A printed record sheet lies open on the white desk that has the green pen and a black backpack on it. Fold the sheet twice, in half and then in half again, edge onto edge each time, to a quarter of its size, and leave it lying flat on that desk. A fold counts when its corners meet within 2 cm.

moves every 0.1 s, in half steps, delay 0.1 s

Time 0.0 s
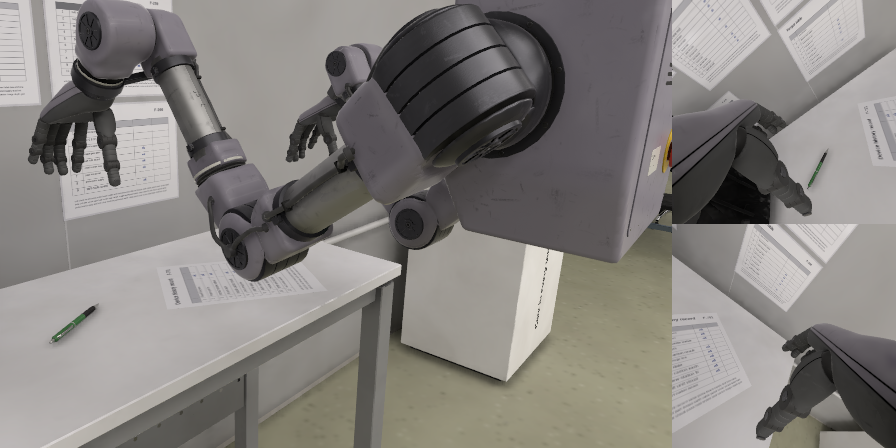C516 R491550543500600500419500559096t515488623i526605624m505606625r484606622l460602603e541565491 L412543456500600500581500441096t515512623i526395624m505394625r484394622l460398603e481554422

hold
R500494500 L500494500
R500482500e500482500 L500482500e500482500
R500466500e502466500 L500466500e502466500
R498454500e500454500 L500454500e500454500
R500448500e495452503 L500448500e497450503
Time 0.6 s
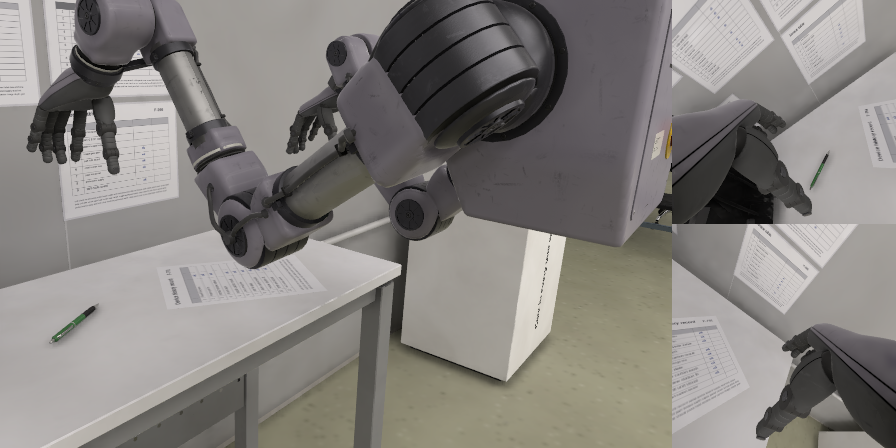C516 R491545543500600500419500559096t515488623i526605624m505606625r484606622l460602603e540561491 L413537456500600500581500441096t515512623i526395624m505394625r484394622l460398603e480549422

R500450500e497454503 L500450500e497452503
R500458500e500458502 L498458500e500458500
R500462500e502460500 L500462500e502460500
R502460500e502458500 L500460500e502458500
R500468500e505464497 L500468500e505464497
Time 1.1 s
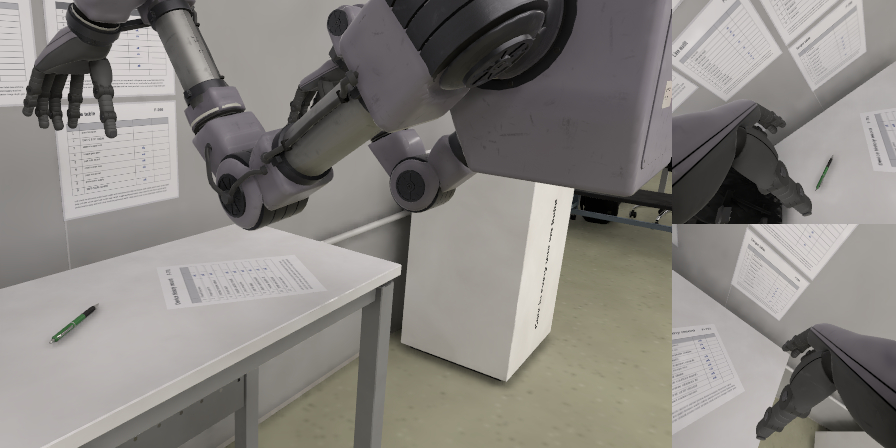C516 R491532543500600500419500559096t515488623i526605624m505606625r484606622l460602603e540549492 L413524456500600500581500441096t515512623i526395624m505394625r484394622l460398603e480537422

R500484500e505478497 L500484500e505480497
hold
hold
hold
hold
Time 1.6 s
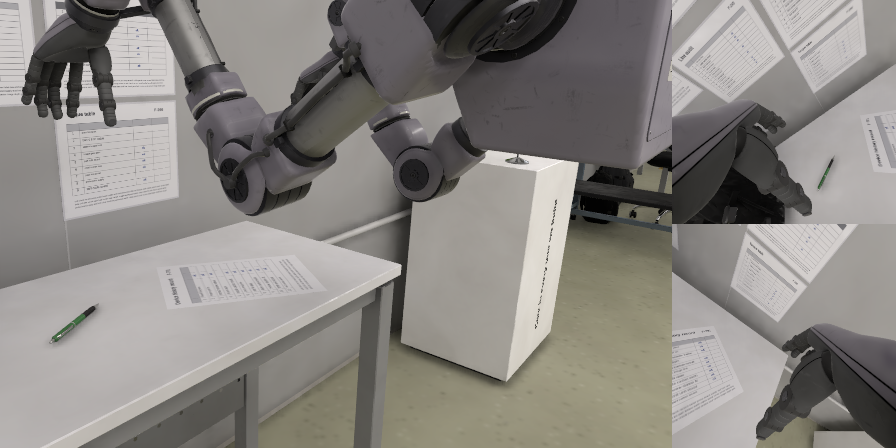C516 R491529543500600500419500559096t515488623i526605624m505606625r484606622l460602603e541544491 L413522456500600500581500441096t515512623i526395624m505394625r484394622l460398603e481532422

R492524493502486498500 L513526493504506501500
R487552486501470494500 L526556486510514500500
R489568478500464492500 L535568482513516501500
R489568478501464494500 L537564480513516501500
R487566478499464496500 L537560482513516501500
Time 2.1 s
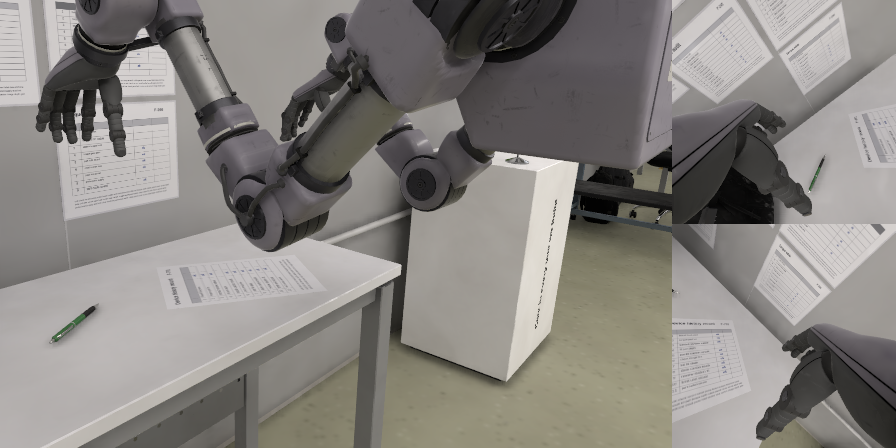C516 R489540540505600501409504541096t515488623i526605624m505606625r484606622l460602603e544547489 L418532454499600507575506434096t515512623i526395624m505394625r484394622l460398603e486541416

R489566476499464496500 L539558481511516502500
R490568473500464498500 L541560481509516502500
R494568471498466500500 L541558479507516503500
R495570466498466502500 L539560479507516503500
R496570464498466502500 L537560482505516503500
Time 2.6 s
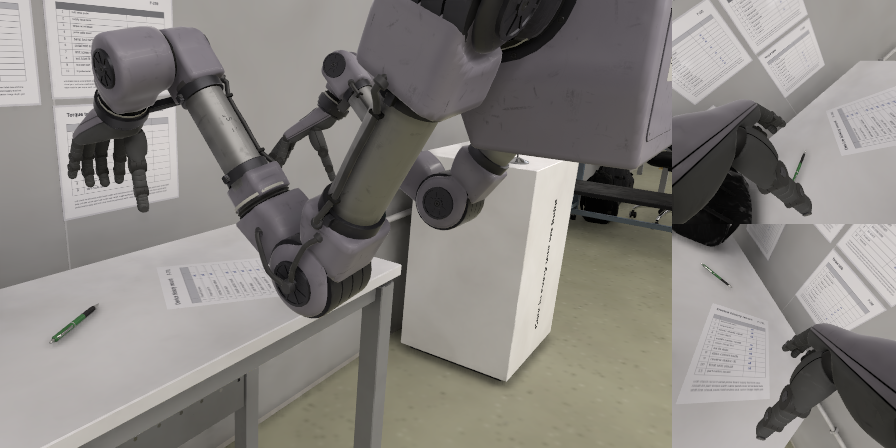C516 R486559533506600502401506509096t515488623i526605624m505606625r484606622l460602603e550554484 L429549449498599516563513424096t515512623i526395624m505394625r484394622l460398603e499556403

R498572462497464505500 L537562482503516503500
R500572461495464507500 L535562484503514503500
R501574457495466507500 L537562484502514502500
R502574453496466509500 L541560479500514502500
R505574446494466511500 L540558477501514504500
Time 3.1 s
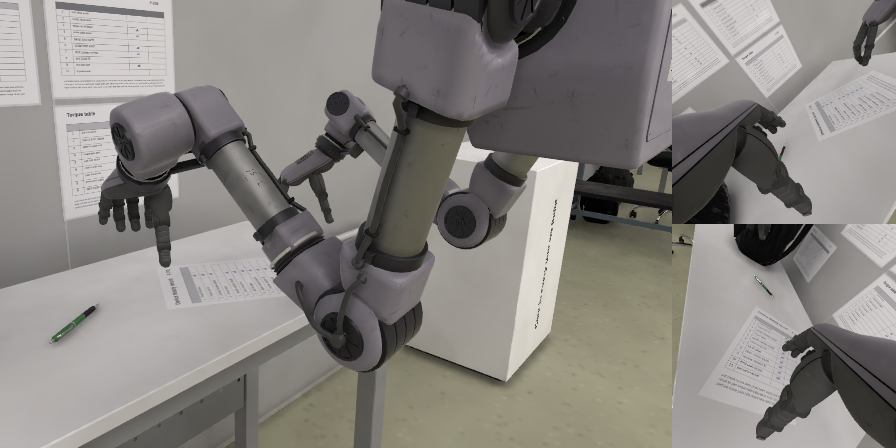C516 R485579522501600500403501476096t515488623i526605624m505606625r484606622l460602603e559559478 L439565444498598519552517416096t515512623i526395624m505394625r484394622l460398603e512564390

R511576445493468514500 L542558479503512503500
R512574442493470516500 L544554478503512503500
R512570442493472516500 L542548479503512503500
R508544461496482511500 L528530486
hold
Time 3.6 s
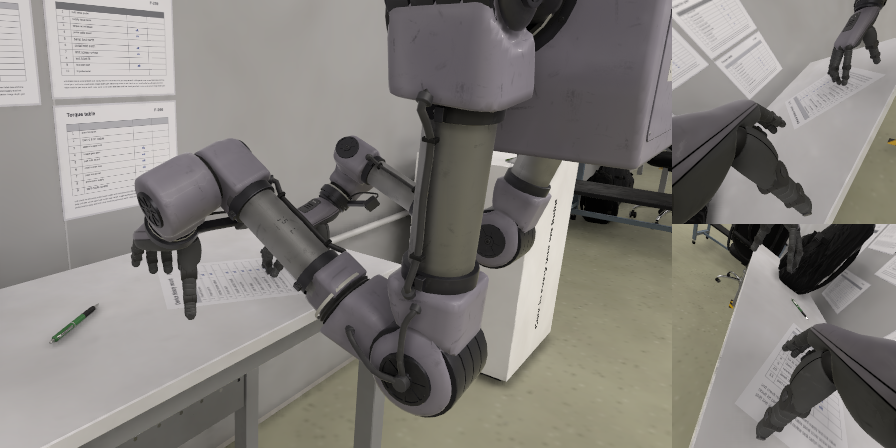C516 R488598506489599493415487450096t515488623i526605624m505606625r484606622l460602603e569564470 L450580438497598521541520411096t515512623i526395624m505394625r484394622l460398603e527567377

R497500503 L498500502
hold
B501500499
B507503490
B517507473
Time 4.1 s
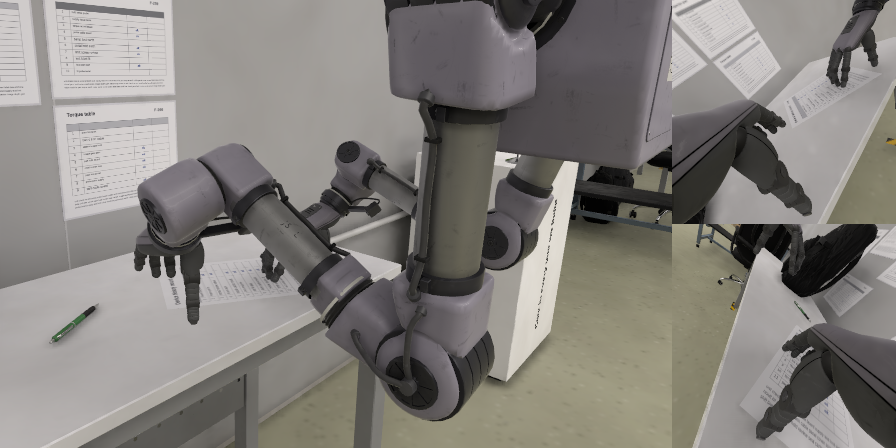C516 R488599506488599493415486449096t515488623i526605624m505606625r484606622l460602603e570565470 L451580438497598521541520411096t515512623i526395624m505394625r484394622l460398603e528568376

B529511456
B538513444
B541514439
B539513442
B533511450
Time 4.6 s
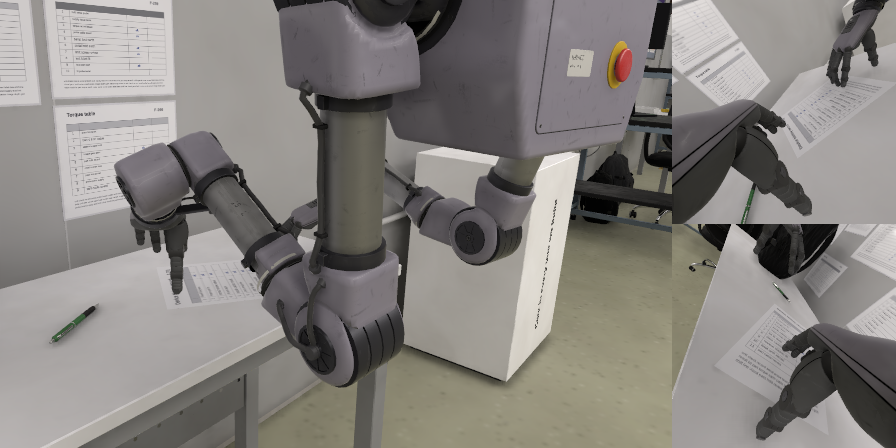C516 R489598525486599496407486466096t515488623i526605624m505606625r484606622l460602603e564565473 L440580465501598521524520405096t515512623i526395624m505394625r484394622l460398603e508568388

B522508466
B510504485
hold
hold
R502500500
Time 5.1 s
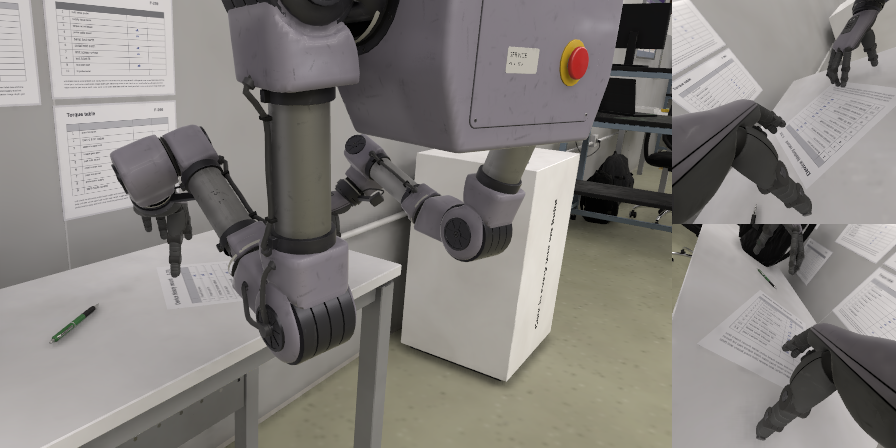C516 R492599533486599497405486474096t515488623i526605624m505606625r484606622l460602603e561565476 L438580478503598521516520403096t515512623i526395624m505394625r484394622l460398603e495568397

hold
hold
hold
hold
hold
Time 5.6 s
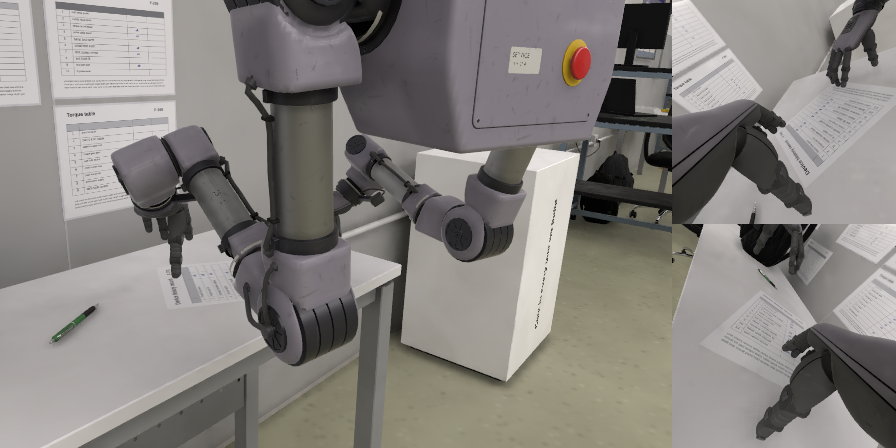C516 R492599533486599497405486473096t515488623i526605624m505606625r484606622l460602603e561565476 L438580478502598521516520403096t515512623i526395624m505394625r484394622l460398603e496568397

hold
Lt514491502i501494498m500497500
Lt545465498i502482491m500486497r499494498l500499499
Lt559435481i503473484m500477494r498484493l499496497
Lt541414461i503470477m500466485r497469483l497488491
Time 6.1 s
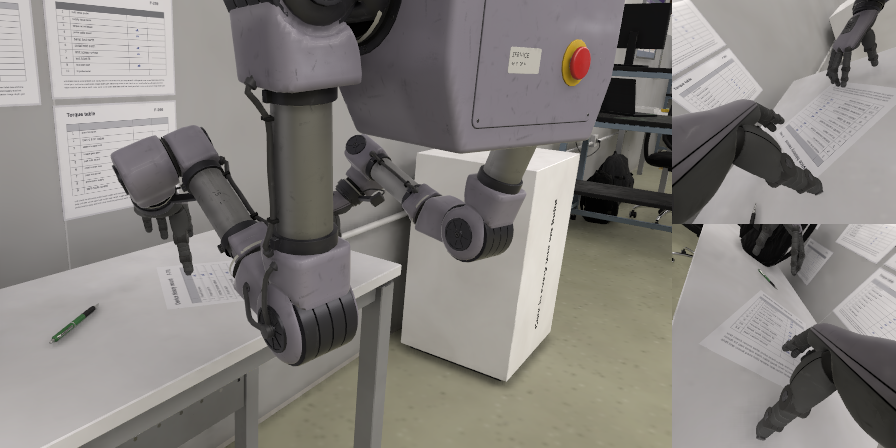C516 R492599533486599497405486473096t515488623i526605624m505606625r484606622l460602603e561565476 L438580478502598521516520403093t547492625i527383619m505385624r484390621l460399603e496568397

Lt501418454i502481484m500472484r497475485l496481484
Lt479447469i501490490m500479484r498481484l496483484
Li501495495m500489490r499490490
Lt488492497i500497496
Lt496498499i500497496
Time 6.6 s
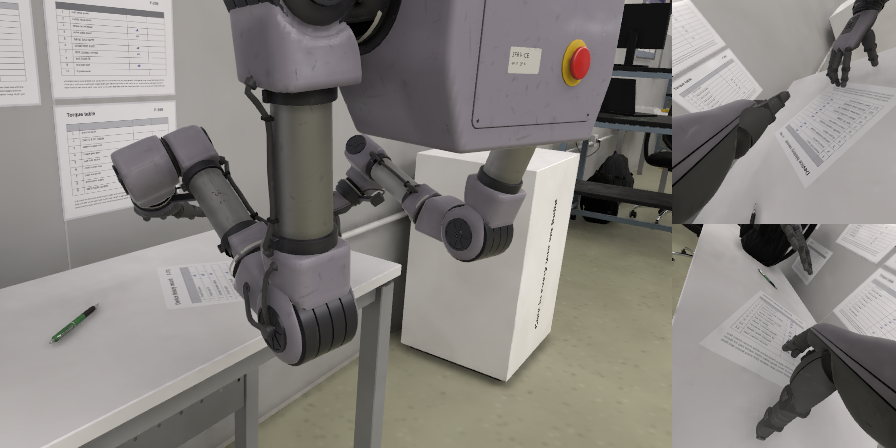C516 R492599533486599497405486473096t515488623i526605624m505606625r484606622l460602603e561565476 L438580478502598521516520403030t560399576i530359600m505348603r480356599l456381590e496568397

Rt514509502i501506498m500502500 Lt497498499i500497497
Rt545536498i502518491m500514497r499507498l500501499 Li500499498
Rt559565481i503527484m500523494r498516493l499504497
Rt541585461i503530477m500535485r497531483l497512491
Rt501581454i502519484m500528484r497524485l496519484
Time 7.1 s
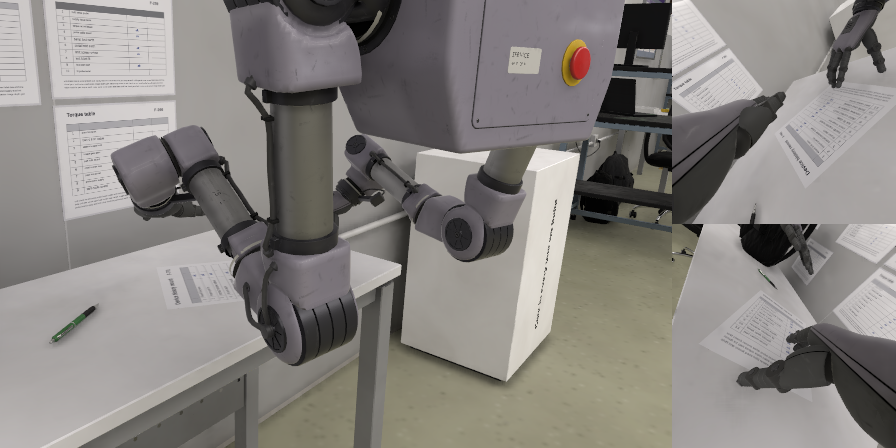C516 R492599533486599497405486473077t571534615i528627613m505625621r483618617l460602603e561565476 L438580478502598521516520403029t556396574i530357597m505347602r480355597l456381589e496568397

Rt480553469i501510490m500521484r498519484l496517484
Ri501505495m500511490r499510490
Rt489508497i500503496
R500502500t494503499i500503496 L502504500500502500500
R500518500i500503497 L512530489497510503500
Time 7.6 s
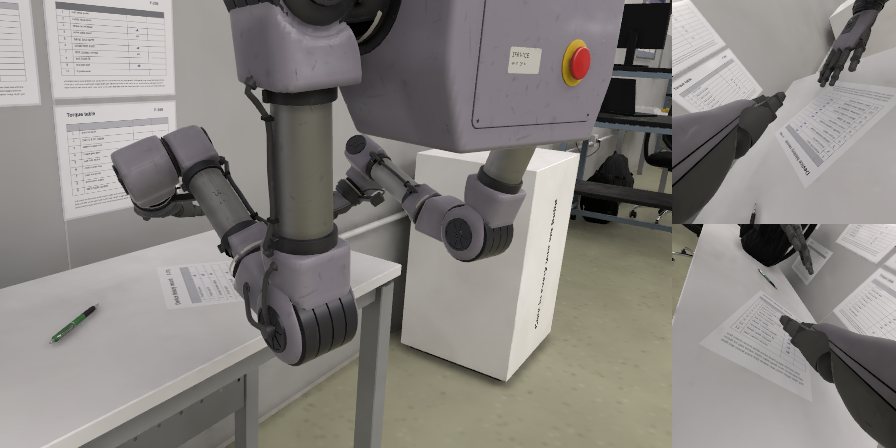C516 R492599533486599497405486473030t559602575i530641599m505654602r480645598l456619589e561565476 L438580478502598521516520403029t556396574i530357597m505347602r480355597l456381589e496568397

R500536498t500500499i500501498 L526560476493522506500
R502544498t500500499 L532574469493526506500
R502542498t500501500 L536576466495526503500
R500532500500500500500 L534572468497526503500
R500524500 L532572469497524503500
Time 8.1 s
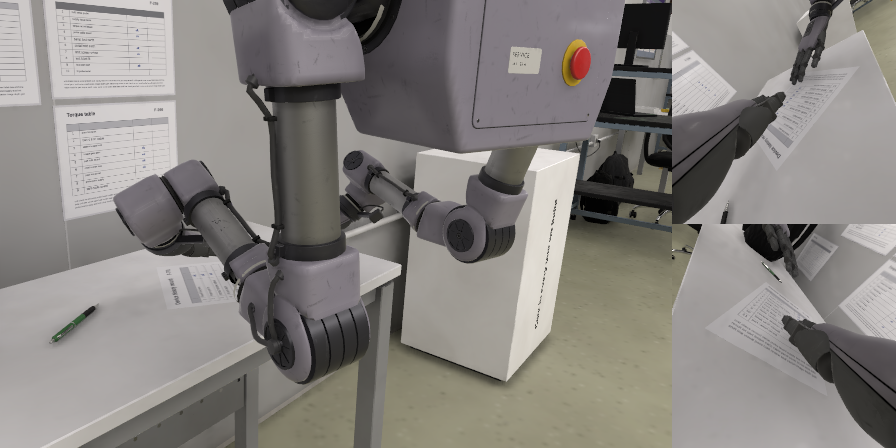C516 R492608533487599496405486473030t557604574i530643597m505654602r480645597l456619589e562565476 L445597471502599516495516401029t556396574i530357597m505347602r480355597l456381589e499568388

R500520502 L523566475497516503500
R500518500 L513558485498508502500
R500514502 L505546495500504500500
R498512500 L502534500
R498508500 L500518500
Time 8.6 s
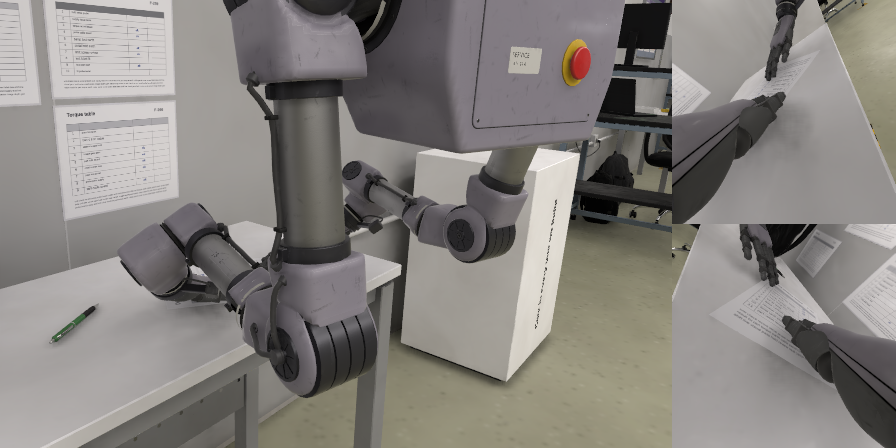C516 R492613533487599496405486473030t556604574i530643597m505654602r480645597l456619589e562565476 L449612466502599514484514402029t556396574i530357597m505347602r480355597l456381589e500567381

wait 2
R502502500 Lm500503503
Rm500498501 Lm500503504
R504502499m500498502 L500502500
R523502491m500497503 L492502500498510500500m500504504
R547500480m500497503 L486500503498522500500m500504505
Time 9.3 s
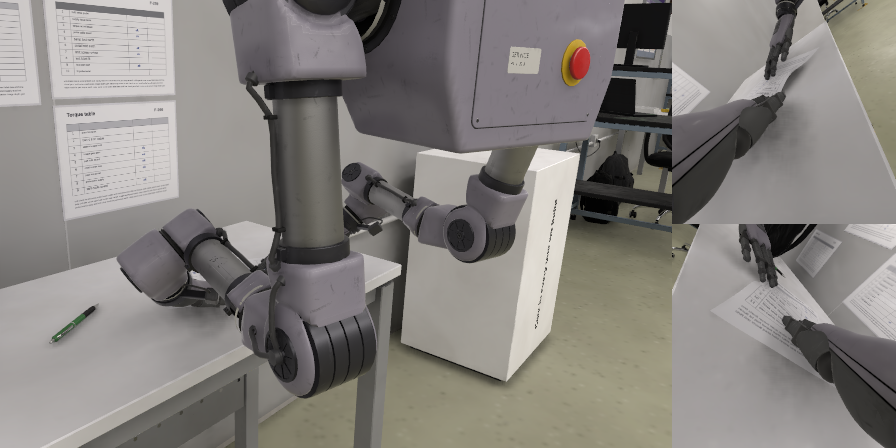C516 R492614533486599496405486473030t556604574i530643597m505655600r480645597l456619589e562565476 L449614466502599514484515402030t556396574i530357597m505345600r480355597l456381589e500567381

R558500473m500496504 L483500506498528500500m500505505
R559502471 L484502510498528500500
R561502469m500496504 L484502514498530500500m500505505
R558502467 L487502517498530500500
R558502465 L491502522498528500500
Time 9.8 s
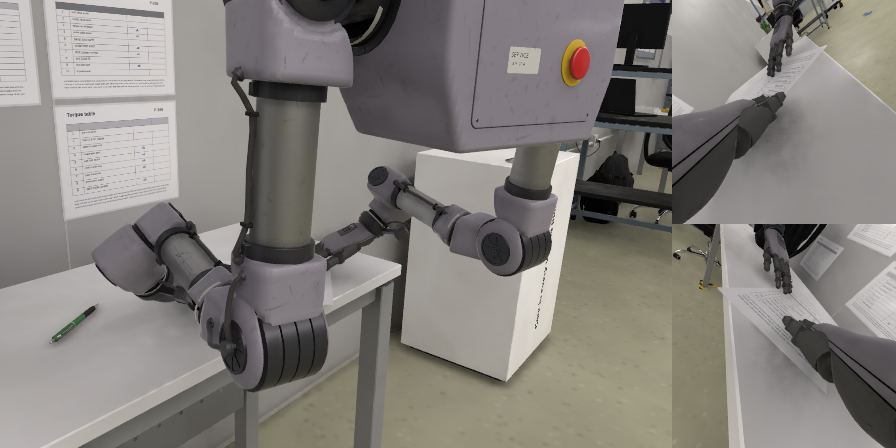C516 R506613526486599497405486474029t556604574i530643597m505654601r480645597l456619589e577567469 L445613468505599514461515409030t556396574i530357597m505346601r480355597l456381589e487568384

R558502465m500496504 L491502526496528501500m500504505
R556502464m500497504 L497502531496528501500
R553502462 L499502535498528500500m500505506
R553502460 L502504538498528500500
R551502460 L506504538498526500500
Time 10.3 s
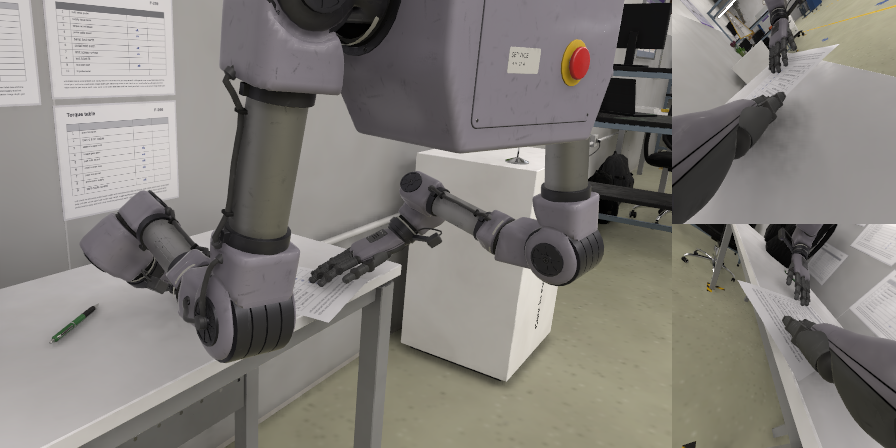C516 R520613517486599497405486474029t556604574i530643597m505654601r480645597l456619589e594566461 L444613476509599512438515423030t556396574i530357597m505346601r480355597l456381589e478567397

R535502472m500496505 L505510525505516503500
L504518511511504506500m500506506
L502516498508498507500
L499510496
Rm500496505 Lm500508509
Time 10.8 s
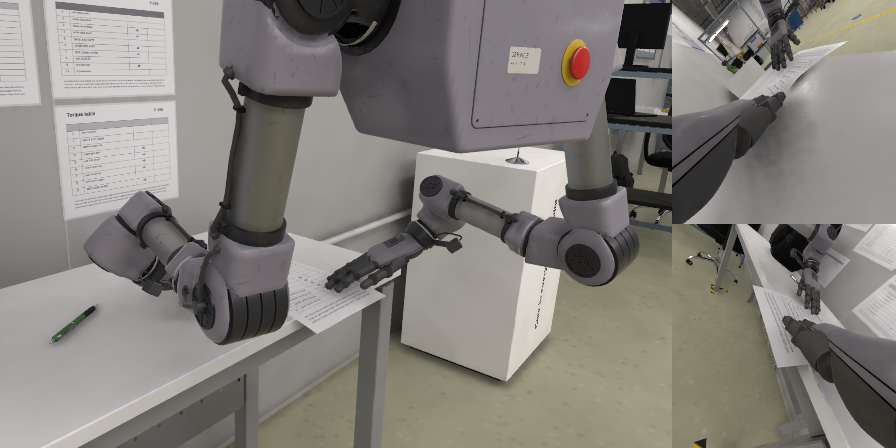C516 R527613511486599497405485474029t556604574i530643597m505654601r480645597l456620589e603564457 L444615482509598518429519432031t556396574i530356596m505345599r480355597l456381589e477566402

Li500501502
Rm500495505 Lm500509510
hold
Li500502502m500510510
Lm500510511
